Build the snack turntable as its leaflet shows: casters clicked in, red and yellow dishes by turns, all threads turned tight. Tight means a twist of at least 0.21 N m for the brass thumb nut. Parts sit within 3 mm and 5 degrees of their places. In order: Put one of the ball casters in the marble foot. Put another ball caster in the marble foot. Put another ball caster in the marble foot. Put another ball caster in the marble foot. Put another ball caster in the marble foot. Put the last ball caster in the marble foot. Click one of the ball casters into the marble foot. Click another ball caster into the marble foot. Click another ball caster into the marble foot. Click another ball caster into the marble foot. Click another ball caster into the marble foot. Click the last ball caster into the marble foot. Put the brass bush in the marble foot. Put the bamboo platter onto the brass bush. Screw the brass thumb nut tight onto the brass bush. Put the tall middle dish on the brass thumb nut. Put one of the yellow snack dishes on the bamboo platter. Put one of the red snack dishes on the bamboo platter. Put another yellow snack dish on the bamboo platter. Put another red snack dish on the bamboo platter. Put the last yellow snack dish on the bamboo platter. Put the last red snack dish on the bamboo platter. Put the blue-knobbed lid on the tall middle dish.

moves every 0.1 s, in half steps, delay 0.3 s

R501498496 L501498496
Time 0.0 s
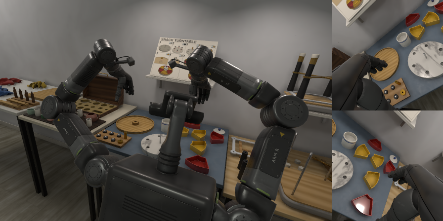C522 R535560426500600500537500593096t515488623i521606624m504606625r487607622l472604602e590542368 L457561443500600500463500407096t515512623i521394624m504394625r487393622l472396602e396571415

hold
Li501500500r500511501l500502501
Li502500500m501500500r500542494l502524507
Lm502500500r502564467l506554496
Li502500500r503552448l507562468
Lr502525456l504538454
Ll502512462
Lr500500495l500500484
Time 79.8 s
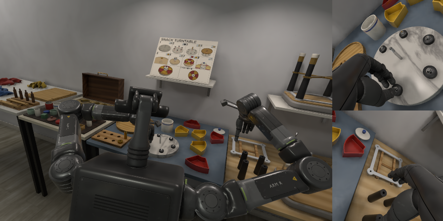C522 R600600440500600500556500583096t515488623i521606624m504606625r487607622l472604602e617587355 L486632462500600500464500407004t515462624i524444625m507443625r490460566l479461559e397584435

L425470545t500517500i500483500m500483500
L405474559t500514500i500487500m500487500e427510461
L393480566
L393486564
L398492561
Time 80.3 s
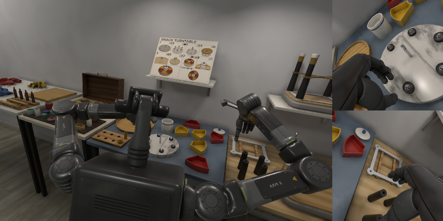C522 R600600440500600500556500583096t515488623i521606624m504606625r487607622l472604602e617587355 L476628468500600500464500407037t515479625i524427625m507427625r490460566l479461559e386585430

L410500554
L432510541
L456512526
L478508513
Le499496498
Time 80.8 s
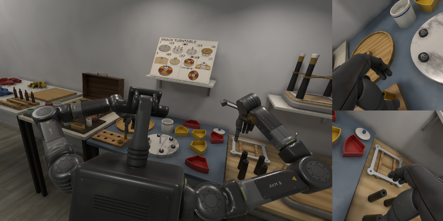C522 R599600440500600500556500583096t515488623i521606624m504606625r487607622l472604602e617587355 L453626483500600500464500407048t515485625i524422625m507422625r490460566l479461559e374591422

hold
hold
hold
hold
hold
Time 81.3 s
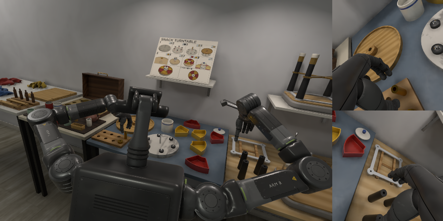C522 R600600440500600500556500583096t515488623i521606624m504606625r487607622l472604602e617587355 L449627485500600500464500407048t515485625i524422625m507422625r490460566l479461559e373591421

L500498498
hold
L500500498
L500500498
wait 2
L499514498500502500500t500497500i500502500m500502500
L497530497t500494500i500505500m500505500
L497540497t500494500
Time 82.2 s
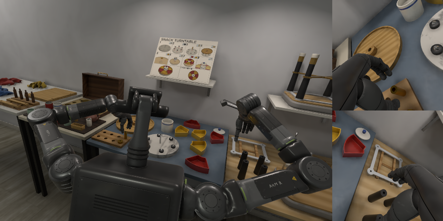C522 R599600440500600500556500583096t515488623i521606624m504606625r487607622l472604602e617587355 L449628485500600500464500407048t515485625i524422625m507422625r490460566l479461559e373591421

L498536500t500495500i500505500m500505500
L500522500t500495500i500505500m500505500
Lt500496500i500505500m500505500
L499498498502500500500t500495500i500505500m500505500
Lt500495500i500505500m500505500
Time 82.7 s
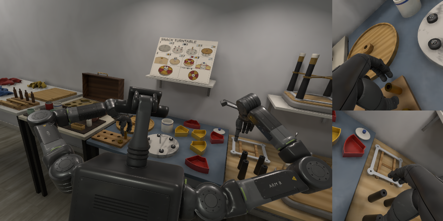C522 R599600440500600500556500583096t515488623i521606624m504606625r487607622l472604602e617587355 L449635485500600500463500407036t515479625i524428625m507428625r490460566l479461559e372594421

Lt500495500i500505500m500505500
Lt500495500i500505500m500505500
Lt500495500i500505500m500505500
Lt500495500i500505500m500505500
Lt500495500i500505500m500505500
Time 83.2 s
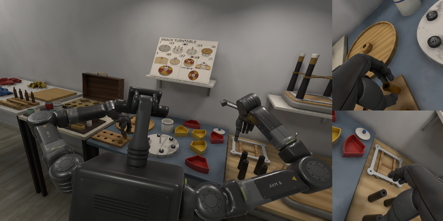C522 R599600440500600500556500583096t515488623i521606624m504606625r487607622l472604602e617587355 L449635485500600501463501407021t515472625i524436625m507436625r490460566l479461559e372594421

Lt500499500i500505500m500505500
Lt500495498i499502499m500502499
Lt501488496i499504498m499504498r500500498l500500499
Lt502481493i498505497m499506496r500500497l500500497
L500494498t502481494i498508497m499508496
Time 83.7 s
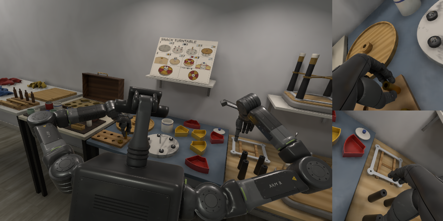C522 R600600440500600500556500583096t515488623i521606624m504606625r487607622l472604602e617587355 L449635485500600501463501407012t515469625i524442626m507442626r490460566l479461559e372594421

L500478498r500500497l501500497
L500460498t501484495r500500497l501499498
L500448498i499510497l501499498
L505450497r499500497l500500498
L526454494e523472514
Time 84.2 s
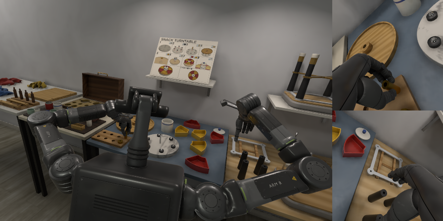C522 R599600440500600500556500583096t515488623i521606624m504606625r487607622l472604602e617587355 L449633485500600501463501407009t516465624i523440625m506442625r491460562l479461556e372593421

L554458489t499485495r500499497l500500498
L585462482
L602464478
L613468475i498508497r499499498l500499499e585462546
L617470476e589460541
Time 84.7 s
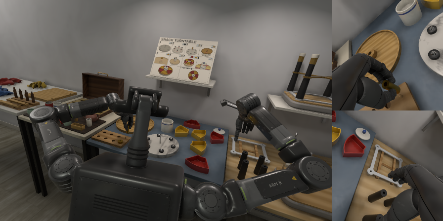C522 R599600440500600500556500583096t515488623i521606624m504606625r487607622l472604602e617586355 L456623484500600501463501407008t516465624i524442625m506442625r490459558l479460553e379587425

L617476476
L615480475r500498499l500499499
L609484476
L600488477e592478521
L576498484
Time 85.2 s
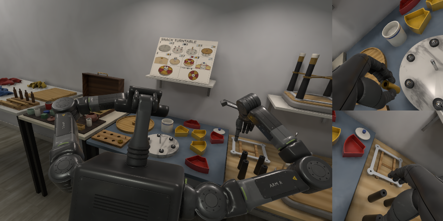C522 R600600440500600500556500583096t515488623i521606624m504606625r487607622l472604602e617586355 L483616479500600501463500407008t516465624i524442625m506442625r490458556l478459552e400579435

L552504488
L524506494
hold
L499498498
hold
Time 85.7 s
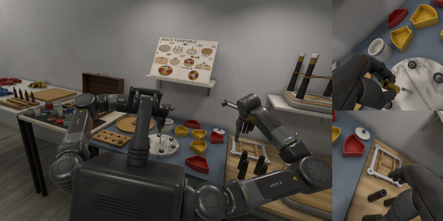C522 R600600440500600500556500583096t515488623i521606624m504606625r487607622l472604602e617586355 L503616475499600500463500407008t516465624i524442625m506442625r490457556l478458551e415576438

hold
hold
hold
L496496499
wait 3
L495500495505500495500
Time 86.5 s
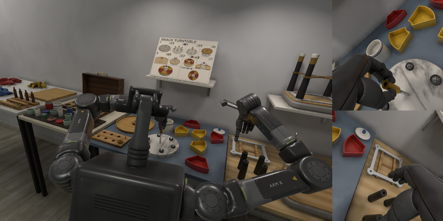C522 R600600440500600500556500583096t515488623i521606624m504606625r487607622l472604602e617586355 L503616475500600501463500407008t516465624i524442625m506442625r490457556l478458551e415576438

L496502493510500492500
L496504493
L497504497t498485495
L496506499
L499510498
L499514498
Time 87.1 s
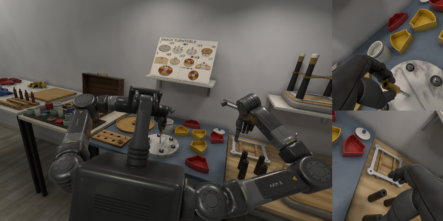C522 R600600440500600500556500583096t515488623i521606624m504606625r487607622l472604602e617586355 L503617474503600505463506407008t516465624i524442625m506442625r490457556l478458551e413577438

L499514498
L497510497
hold
hold
hold
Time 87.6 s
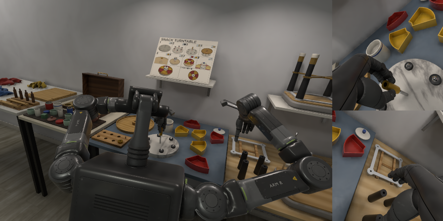C522 R600600440500600500556500583096t515488623i521606624m504606625r487607622l472604602e617586355 L503620474503600505463506407008t514465624i524442625m506442625r490457556l478458551e413579439

L498512500
L498530500t501485495i497509497
L498544500e500518506
L499546498e502520507
L499542498e502520507
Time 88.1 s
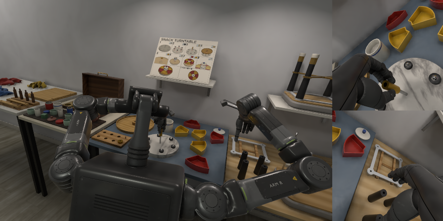C522 R600600440500600500556500583096t515488623i521606624m504606625r487607622l472604602e617586355 L503622474503600505463506407008t514465624i524442625m506442625r490457556l478458551e412580439

L499536498e502520507
L498524500e501514504
L498514500500500502500e503508503
Le504502501
hold
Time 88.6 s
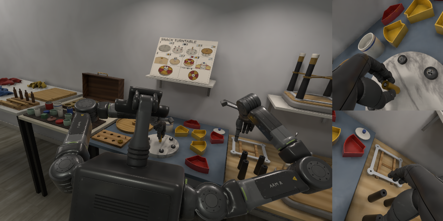C522 R600600440500600500556500583096t515488623i521606624m504606625r487607622l472604602e617587355 L503632474503600505463506407008t514465624i523442625m505442625r490457556l478458551e412584440

hold
hold
L499498498t500492498i499505499m500504499
L499500498t501500500i500501500m500501500
Lt500501500i500499500m500499500
Lt500501500i500498500m500498500
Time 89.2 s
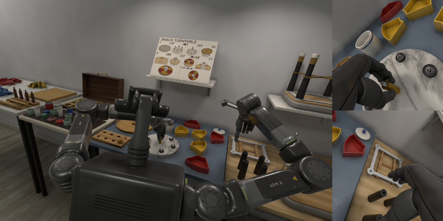C522 R600600440500600500556500583096t515488623i521606624m504606625r487607622l472604602e617586355 L503634474502600505463505407008t514465624i523442625m505442625r490457556l478458551e413584440

Lt500501500i500497500m500497500
L498496500t500502500i500497500m500497500
L498474500t500509500i500491500m500492500r500502504l500501503
L496452499t500514500i500487500m500487500
L493438504t500517500i500483500m501483500r500502507l501502506
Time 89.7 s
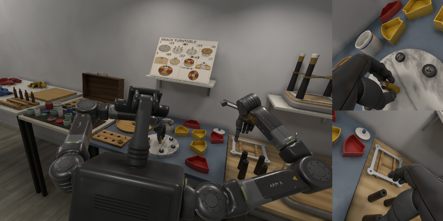C522 R600600440500600500556500583096t515488623i521606624m504606625r487607622l472604602e617586355 L503634474502600505463505407014t515468625i523439626m505439625r490457556l478458551e413584440

L486444515500498500500t500517500i500483500m501482500r500500504
L470462540498496500500t500518500i500482500m501482500r500500504l500500503e487486493
L454482563498492500500t500515500i500485500m500485500r500500502l500500502
L438498584498490500500r500500502l500500502
L431506594500490500500i500496499r500500502l501501502
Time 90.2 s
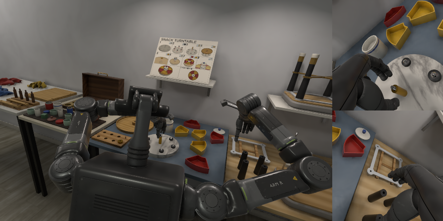C522 R600600440500600500556500583096t515488623i521606624m504606625r487607622l472604602e617586355 L501624476502600505464505407055t515488625i524418626m506418626r490459563l479461557e412580439

L428508598500490502500
L428510600500488502500r500501501
L428510598498488500500
L426514599498488500500e501516504
L428514598500490500500
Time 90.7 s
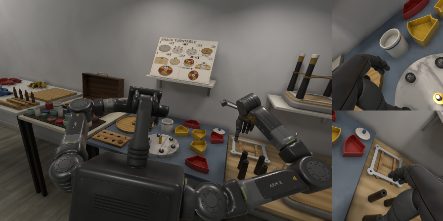C522 R600600440500600500556500583096t515488623i521606624m504606625r487607622l472604602e617586355 L487624497501600503471503404079t515501625i524406625m506406626r490459565l479461559e406584439

L428516598500490502500
L429518596500488502500
L428520598500488500500
L434522593500488500500
L441522582500490500500
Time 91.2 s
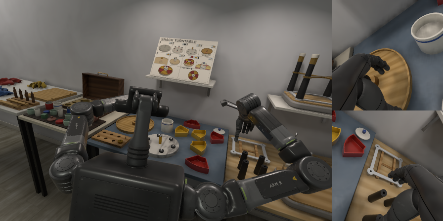C522 R600600440500600500556500583096t515488623i521606624m504606625r487607622l472604602e617586355 L470628521500600501480501402080t515501625i524406625m506406626r490460566l479461560e409589441

L456522563
L469520542502494500500
L485512521
hold
hold
